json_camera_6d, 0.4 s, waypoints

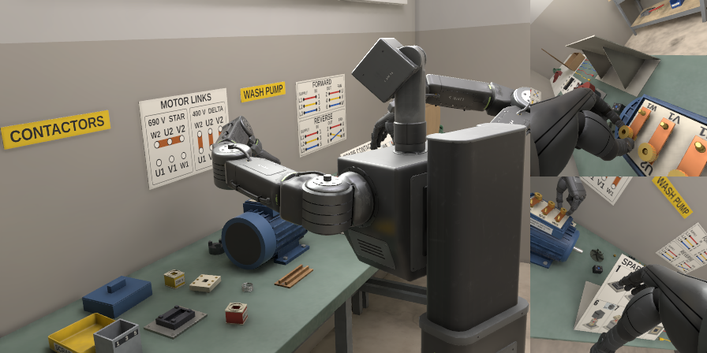R 346 -82 1513, 7 97 23, -54 -16 82, 81, tips 13 -10 103, 18 89 104, 3 90 105, -11 90 102, -24 88 86. L 19 24 1593, 6 97 23, -82 18 -54, 9, tips 14 -23 104, 13 -52 106, 6 -38 52, -8 -36 47, -18 -35 43. Base. Camera 599, -7 -97 -23
{"right": {"position": [0.346, -0.082, 1.513], "rotation": [-0.836, 0.181, -0.518, -0.545, -0.159, 0.823], "gripper": 0.081, "thumb": [0.013, -0.010, 0.103], "index": [0.018, 0.089, 0.104], "middle": [0.003, 0.090, 0.105], "ring": [-0.011, 0.090, 0.102], "little": [-0.024, 0.088, 0.086]}, "left": {"position": [0.019, 0.024, 1.593], "rotation": [0.565, 0.153, -0.811, -0.823, 0.180, -0.539], "gripper": 0.009, "thumb": [0.014, -0.023, 0.104], "index": [0.013, -0.052, 0.106], "middle": [0.006, -0.038, 0.052], "ring": [-0.008, -0.036, 0.047], "little": [-0.018, -0.035, 0.043]}, "base": [0.000, 0.000, 0.000]}

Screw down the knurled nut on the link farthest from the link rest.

{"right": {"position": [0.346, -0.082, 1.512], "rotation": [-0.836, 0.183, -0.518, -0.545, -0.160, 0.823], "gripper": 0.081, "thumb": [0.013, -0.010, 0.103], "index": [0.018, 0.089, 0.104], "middle": [0.003, 0.090, 0.105], "ring": [-0.011, 0.090, 0.102], "little": [-0.024, 0.088, 0.086]}, "left": {"position": [0.018, 0.024, 1.591], "rotation": [0.996, -0.049, -0.077, -0.064, 0.235, -0.970], "gripper": 0.013, "thumb": [0.014, -0.021, 0.104], "index": [0.013, -0.057, 0.106], "middle": [0.006, -0.038, 0.054], "ring": [-0.008, -0.035, 0.048], "little": [-0.018, -0.034, 0.043]}, "base": [0.000, 0.000, 0.000]}
